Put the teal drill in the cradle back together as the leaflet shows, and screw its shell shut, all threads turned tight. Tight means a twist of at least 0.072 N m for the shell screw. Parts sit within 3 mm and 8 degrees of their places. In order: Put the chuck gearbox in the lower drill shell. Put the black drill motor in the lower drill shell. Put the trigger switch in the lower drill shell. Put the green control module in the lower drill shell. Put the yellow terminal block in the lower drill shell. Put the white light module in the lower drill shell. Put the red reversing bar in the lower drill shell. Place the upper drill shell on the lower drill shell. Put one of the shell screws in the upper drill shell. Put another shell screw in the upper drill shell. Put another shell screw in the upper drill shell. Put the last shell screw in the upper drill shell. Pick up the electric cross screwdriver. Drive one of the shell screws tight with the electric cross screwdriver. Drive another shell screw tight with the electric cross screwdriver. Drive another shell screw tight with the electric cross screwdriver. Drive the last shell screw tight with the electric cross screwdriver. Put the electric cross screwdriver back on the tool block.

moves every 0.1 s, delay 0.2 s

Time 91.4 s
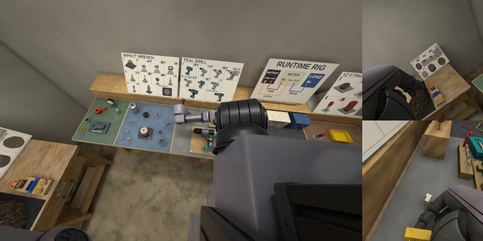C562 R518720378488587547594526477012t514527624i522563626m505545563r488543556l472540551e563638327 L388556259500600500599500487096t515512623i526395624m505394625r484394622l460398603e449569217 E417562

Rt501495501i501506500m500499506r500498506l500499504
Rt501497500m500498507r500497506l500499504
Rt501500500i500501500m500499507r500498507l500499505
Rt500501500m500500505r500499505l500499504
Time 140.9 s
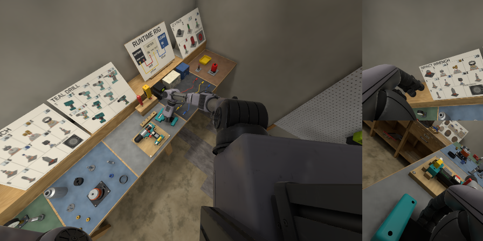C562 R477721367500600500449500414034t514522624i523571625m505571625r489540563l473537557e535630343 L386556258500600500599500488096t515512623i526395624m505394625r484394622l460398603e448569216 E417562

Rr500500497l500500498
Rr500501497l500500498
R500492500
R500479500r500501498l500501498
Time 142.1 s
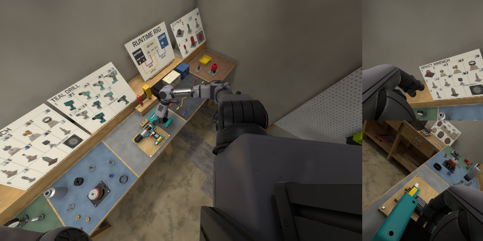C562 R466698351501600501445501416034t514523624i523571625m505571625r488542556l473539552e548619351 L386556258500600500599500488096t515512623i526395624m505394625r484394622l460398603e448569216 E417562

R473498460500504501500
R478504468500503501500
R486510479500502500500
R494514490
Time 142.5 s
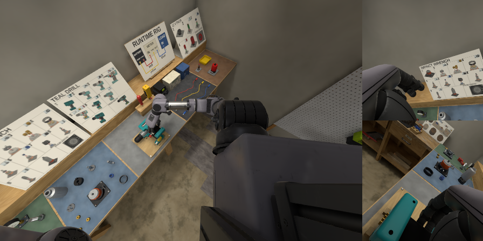C562 R453697331500600500439500421034t515522624i523571625m505571625r488543556l472540551e543636335 L386556258500600500599500488096t515512623i526395624m505394625r484394622l460398603e448569216 E417562

R499512498
hold
R500501500
hold
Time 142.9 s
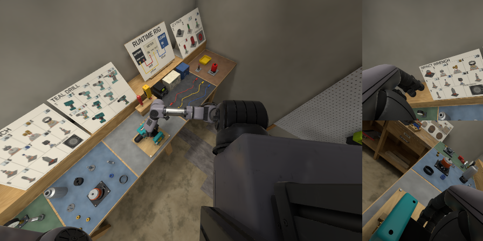C562 R451701328500600500439500421034t515522624i523571625m505571625r488543556l472540551e541640330 L386556258500600500599500488096t515512623i526395624m505394625r484394622l460398603e448569216 E417562

hold
R500501500501500501500
R500502500502500503500
R500503500502499503500
R500504501
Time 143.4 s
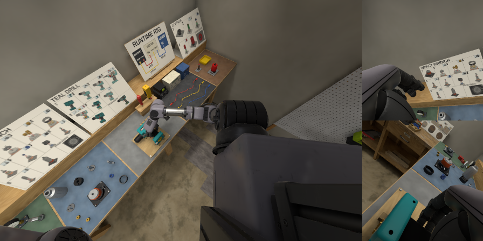C562 R451702328499600501439500421034t515522624i523571625m505571625r488543556l472540551e541640330 L386556258500600500599500488096t515512623i526395624m505394625r484394622l460398603e448569216 E417562

R499505500
R499505500
R500505500
R500505500
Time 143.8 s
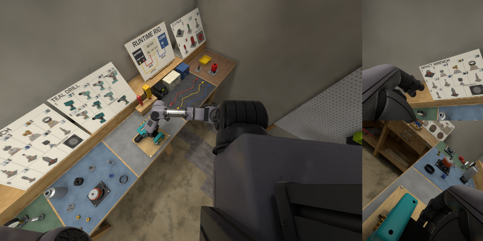C562 R451703329497600502439500421034t516522624i523571625m505571625r488543556l472540551e541641329 L386556258500600500599500488096t515512623i526395624m505394625r484394622l460398603e448569216 E417562

R500506500
R500505500
R500505500
R500505500
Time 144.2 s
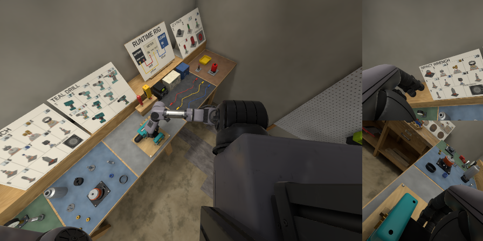C562 R451706329497600502439500421034t516522624i523571625m505571625r488543556l472540551e540642327 L386556258500600500599500488096t515512623i526395624m505394625r484394622l460398603e448569216 E417562

R500505500
R500505500
R500505500
R500505500
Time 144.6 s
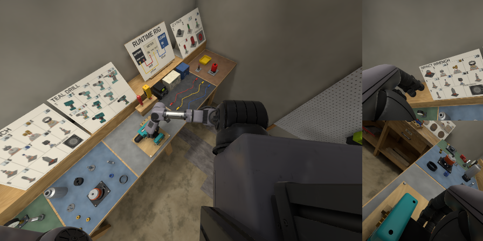C562 R451708329497600502439500421034t516522624i523571625m505571625r488543556l472540551e540642326 L386556258500600500599500488096t515512623i526395624m505394625r484394622l460398603e448569216 E417562

R500506500
R499505500
R499504500
hold
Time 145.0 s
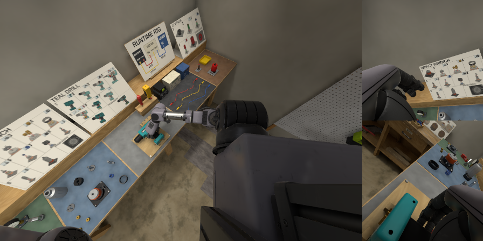C562 R451711328497600502439500421034t516522624i523571625m505571625r488543556l472540551e539643325 L386556258500600500599500488096t515512623i526395624m505394625r484394622l460398603e448569216 E417562

hold
Rt503534488i499481495m500483494
Rt501512498i500494499m500494499
Rt500499500i500501500m500501500
hold
Ri500501500
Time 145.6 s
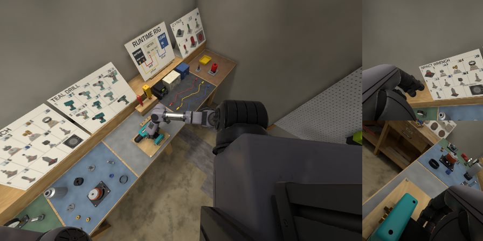C562 R451712328497600502439500421036t516521625i523572625m505572625r488543556l472540551e539643325 L386556258500600500599500488096t515512623i526395624m505394625r484394622l460398603e448569216 E417562

Rt500500499m500501500
Rt500498500i500503500m500503500
Rt500493500i501507500m500507500r500499503l500499502
Rt500493500i501508500m500507500r500499505l501498505
Rt500496500i500504500m500504500r500499505l501498506
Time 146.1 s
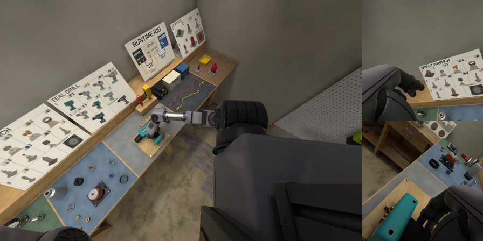C562 R451712328497600503439500421041t515519624i523574625m505575625r488543556l472540551e539643325 L386556258500600500599500488096t515512623i526395624m505394625r484394622l460398603e448569216 E417562

Rt499500500i500501500m500499500r500499505l500499505
Rt500502500i500498500m500498500r500499505l500500504
Rm500499500r500499504
Rt500501500r500499503
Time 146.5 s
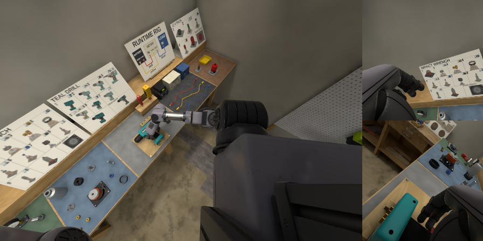C562 R451712328497600503439500421051t515514624i523580625m505579625r489541562l473538557e539643325 L386556258500600500599500488096t515512623i526395624m505394625r484394622l460398603e448569216 E417562

hold
R500498500
R500488500
R501477500
R501473501
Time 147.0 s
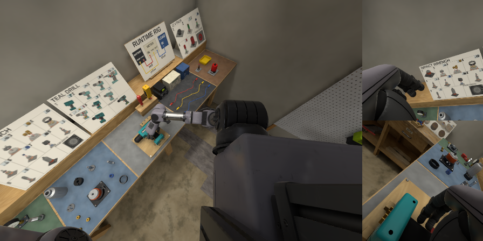C562 R451711328497600503439500421049t515515624i523579625m505578625r489540566l473538559e539643325 L386556258500600500599500488096t515512623i526395624m505394625r484394622l460398603e448569216 E417562

R500476500
R500486500
R500496500
hold
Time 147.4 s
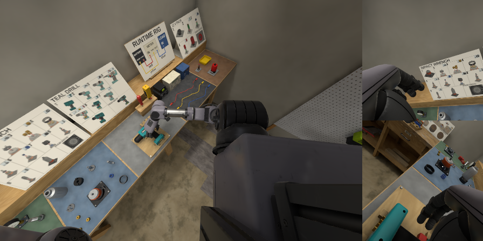C562 R451701328497600503439500421049t515515624i523579625m505578625r489540566l473538559e542640330 L386556258500600500599500488096t515512623i526395624m505394625r484394622l460398603e448569216 E417562

hold
hold
Rt500497501i500504501m500495498
Rt500489502i501512502m500479488
Rt500480500i502520500m500467468
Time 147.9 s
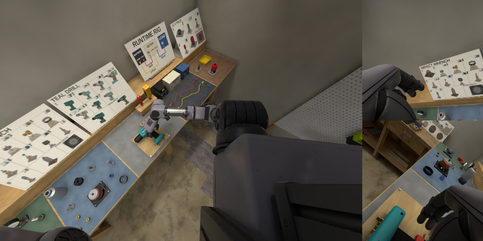C562 R451700328497600502439500421049t515515624i523579625m505578625r489540566l473538559e542639330 L386556258500600500599500488096t515512623i526395624m505394625r484394622l460398603e448569216 E417562

Rt500477498i502521498m500473458
Rt500483497m500486466
hold
Rm500498493
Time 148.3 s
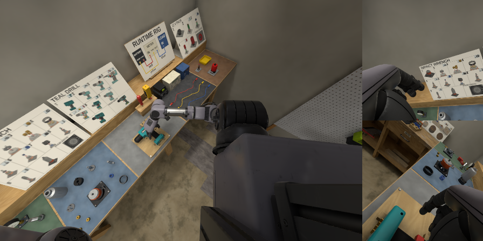C562 R451700328497600502439500421065t515493624i525601626m505545588r489540566l473538559e542639330 L386556258500600500599500488096t515512623i526395624m505394625r484394622l460398603e448569216 E417562

Ri500501500m500500495
hold
hold
R498500505500508500500t500508501i499495501
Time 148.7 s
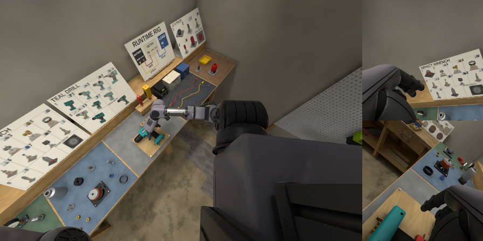C562 R451700328497600502439500421071t515488623i526605625m505543575r489540566l473538559e542639330 L386556258500600500599500488096t515512623i526395624m505394625r484394622l460398603e448569216 E417562

R496500511499516500500t500511501i499491501
R496500516499523500500t500513501i499489501
R495500519500528500500t500511497i499490500
R494500520500531500500t500511492i499490495
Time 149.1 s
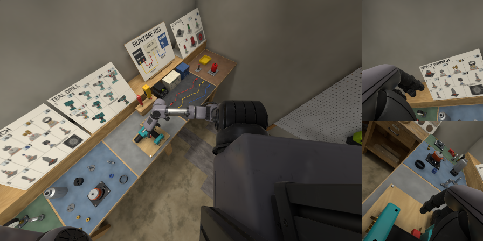C562 R450700332498600502427500431059t515497624i525598626m505544574r489540566l473538559e544639331 L386556258500600500599500488096t515512623i526395624m505394625r484394622l460398603e448569216 E417562

R493500521500533500500t500511487i499489490
R493500521500532500500t500511487i499490486
R493500521500533500500t500510491i499491488
R493500520501532500500t500511496i499491493
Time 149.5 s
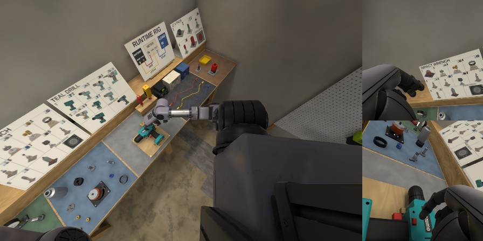C562 R447700342500600501403500477035t515513612i524581616m505544574r489540566l473538559e548639330 L386556258500600500599500488096t515512623i526395624m505394625r484394622l460398603e448569216 E417562

R493500521501532500500t500510499i499490498
R493500521501532500500t500510500i499489500
R493500522501533500500t500505500i499495500
R493500521500533501500t501504498i500495497m500500499r500500499l500500499
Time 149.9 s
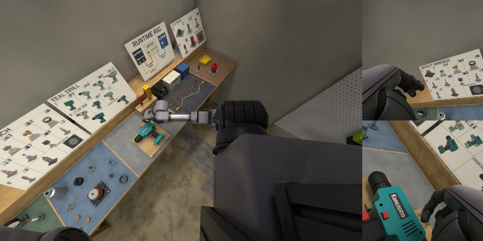C562 R444700350501600501402501519018t515524608i523571610m505544574r489540566l473538559e547642325 L386556258500600500599500488096t515512623i526395624m505394625r484394622l460398603e448569216 E417562

R493500521500532501500t500493500i500499500m500500501r500500501l500500501
R494501522501533500500t500496500i500496500m500500501
R493501521501533500500t500500501r500500501l500500501
R493501520501531500500
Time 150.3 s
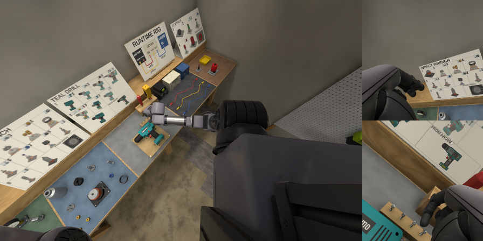C562 R442700359500600499422500562014t516526608i523565609m505544574r489540566l473538559e540645320 L386556258500600500599500488096t515512623i526395624m505394625r484394622l460398603e448569216 E417562

R494502519501529500500t500504500m500500499
R495504516500525500500t500503499i500497499r500500499
R496506513500521499500t501512496i499489495m500500497r500500497l500500498
R497510508501513499500t500502500i500501501m500499500r500500499l500499500
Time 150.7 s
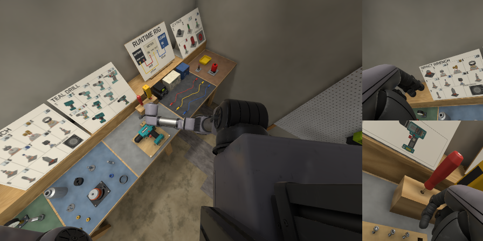C562 R439701367499600499456500590010t516528608i522562609m505544574r489540566l473538560e529647316 L386556258500600500599500488096t515512623i526395624m505394625r484394622l460398603e448569216 E417562

R499513503501505500500m500500501r500500501
R501509501l500500501
R500503500
hold
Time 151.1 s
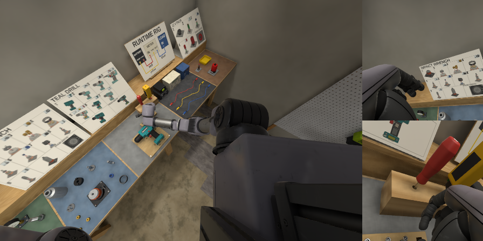C562 R438706370500600499471500596006t516532608i522562609m505543574r489540566l473537560e521647314 L386556258500600500599500488096t515512623i526395624m505394625r484394622l460398603e448569216 E417562

hold
R497509503
R494518505
R494519504
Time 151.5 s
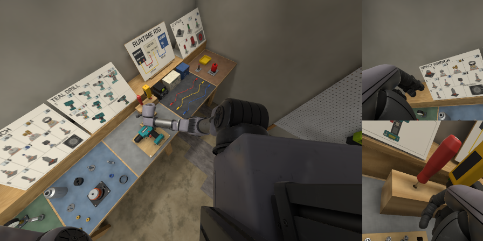C562 R438706370499600500471500596008t515530608i522563610m505544575r489540566l473538560e520647314 L386556258500600500599500488096t515512623i526395624m505394625r484394622l460398603e448569216 E417562

R496517503
R499514502
R500509501
R500505500
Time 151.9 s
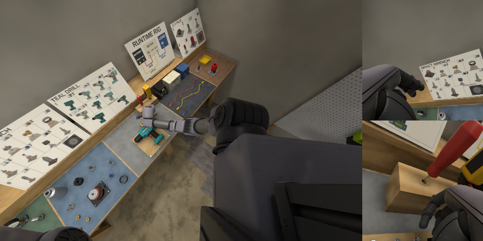C562 R436715372500600500471500596008t515530608i522563610m505544575r489540566l473538560e514646313 L386556258500600500599500488096t515512623i526395624m505394625r484394622l460398603e448569216 E417562

R500502500
hold
hold
hold
Rt500503500i500498500
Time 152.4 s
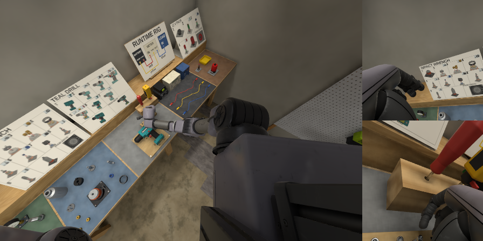C562 R436716372500600500471500596008t515530608i522563610m505544575r489540566l473538560e514646312 L386556258500600500599500488096t515512623i526395624m505394625r484394622l460398603e448569216 E417562

Rt500506500i500495500
hold
Ri500495500
Rt500502500i500495500
Ri500495500
Rt500502500i500495499
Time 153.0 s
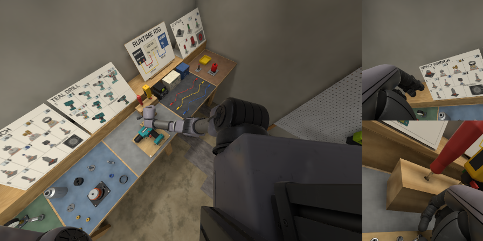C562 R436716372500600500471500596000t516536608i522557610m505544575r489540566l473538560e514646312 L386556258500600500599500488096t515512623i526395624m505394625r484394622l460398603e448569216 E417562

Rt500500499i500499499
Rt501502498i500497497m500500498r500500498l500500498
Rt501503498m500500497r500500497
Rt501504498i500496498m500500497l500500497
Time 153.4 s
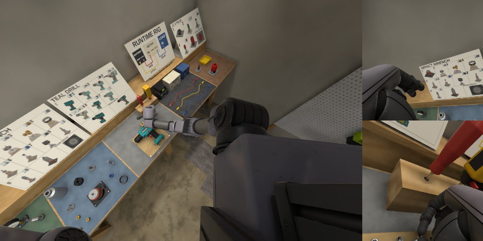C562 R436716372500600500471500596000t515536609i521554610m505544575r489540566l473538560e514646312 L386556258500600500599500488096t515512623i526395624m505394625r484394622l460398603e448569216 E417562

Rm500500497r500500497
Rm500500497r500500497l500500498
Rm500500497l500500498
Rm500500497r500500497l500500498
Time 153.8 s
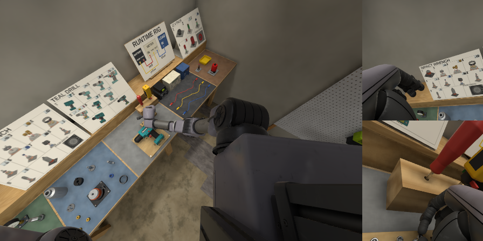C562 R436716372500600500471500596000t515536608i521554609m505544571r489540563l473538557e514646312 L386556258500600500599500488096t515512623i526395624m505394625r484394622l460398603e448569216 E417562

R500498500
R500487500m500500497r500501498l500501498
R500474499
R500464497
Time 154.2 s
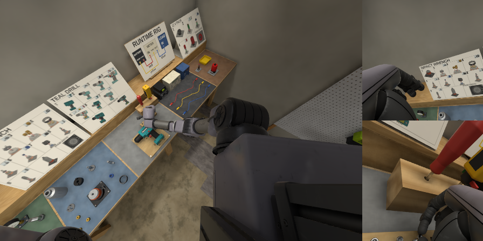C562 R436716372500600500471500596000t515536608i521554609m505544568r489540559l473538555e514646312 L386556258500600500599500488096t515512623i526395624m505394625r484394622l460398603e448569216 E417562

R500459493m500501498r500501499l500501499
R503467480500500499500
R504478468
R505490464
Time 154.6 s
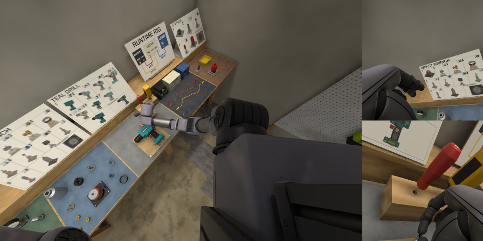C562 R436702371499600500471500596000t516536608i521554609m505544565r488541558l473539553e519646315 L386556258500600500599500488096t515512623i526395624m505394625r484394622l460398603e448569216 E417562

R504497468
R503505478
R502509487
R501507494
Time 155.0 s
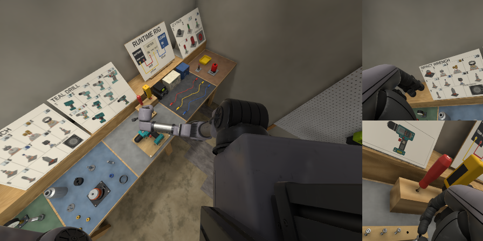C562 R438695357500600500471500596000t516536608i521554609m505545564r488542558l472539553e523650307 L386556258500600500599500488096t515512623i526395624m505394625r484394622l460398603e448569216 E417562

hold
hold
hold
R499505501
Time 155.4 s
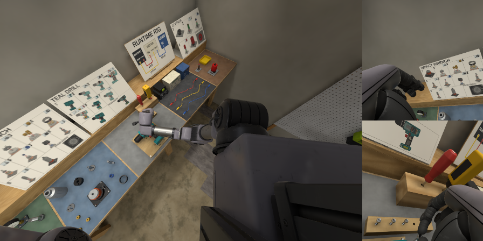C562 R438698353500600500471500596000t516536608i521554609m505545564r488542558l472539553e524651304 L386556258500600500599500488096t515512623i526395624m505394625r484394622l460398603e448569216 E417562

R499510502
R499507501
hold
R500500500
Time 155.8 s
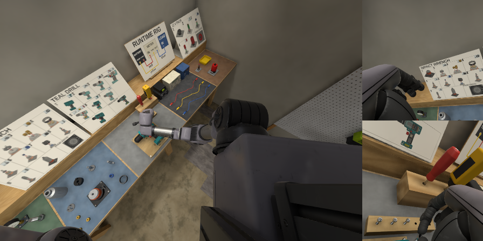C562 R438701354500600500471500596000t516536608i521554609m505545564r488542558l472539553e523651304 L386556258500600500599500488096t515512623i526395624m505394625r484394622l460398603e448569216 E417562

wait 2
R501501499
R501502499
R501503499
R500504500
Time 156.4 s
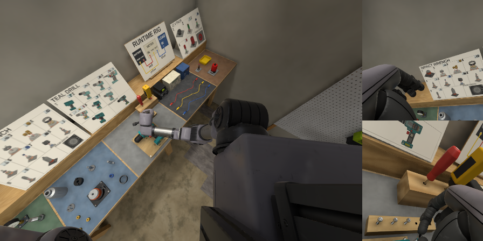C562 R438701354500600500471500596000t516536608i521554609m505545564r488542558l472539553e523651304 L386556258500600500599500488096t515512623i526395624m505394625r484394622l460398603e448569216 E417562

R500505500
R499504500
R499504500
R500505500
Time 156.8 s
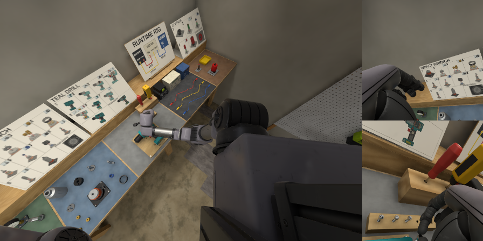C562 R438702354500600500471500596000t516536608i521554609m505545564r488542558l472539553e523651303 L386556258500600500599500488096t515512623i526395624m505394625r484394622l460398603e448569216 E417562

R501505500
R501505500
R500505500
R500505500
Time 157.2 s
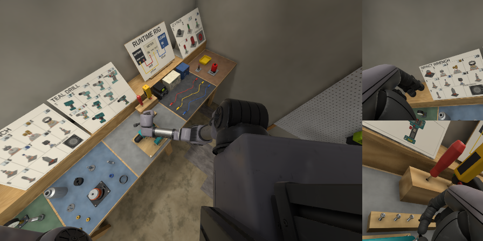C562 R438704354500600500471500596000t516536608i521554609m505545564r488542558l472539553e523651303 L386556258500600500599500488096t515512623i526395624m505394625r484394622l460398603e448569216 E417562

R500504500
R500504500
R500505500
R500505500
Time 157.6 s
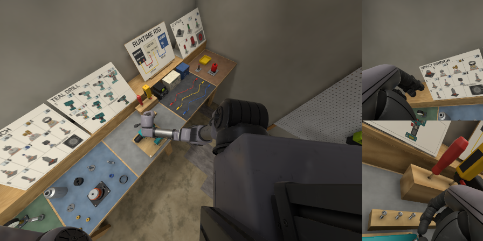C562 R438707353500600500471500596000t516536608i521554609m505545564r488542558l472539553e523651303 L386556258500600500599500488096t515512623i526395624m505394625r484394622l460398603e448569216 E417562

hold
R501500500
hold
R500500500
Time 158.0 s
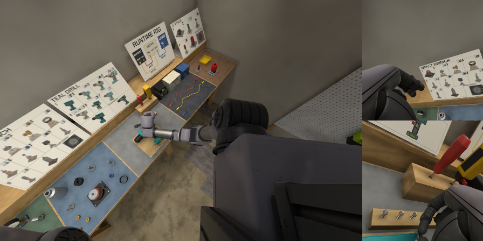C562 R438708354500600500471500596000t515536608i521554609m505545564r488542558l472539553e523651302 L386556258500600500599500488096t515512623i526395624m505394625r484394622l460398603e448569216 E417562

hold
hold
hold
Rt500503499i500498499
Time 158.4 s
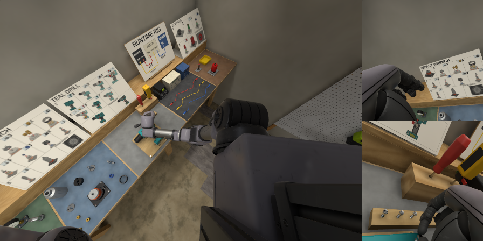C562 R438708354500600500471500596000t515536608i521554609m505545564r488542558l472539553e523651303 L386556258500600500599500488096t515512623i526395624m505394625r484394622l460398603e448569216 E417562

Rt500501500i500499500
Rt500499500i500501500
hold
Rt500498500i500502500
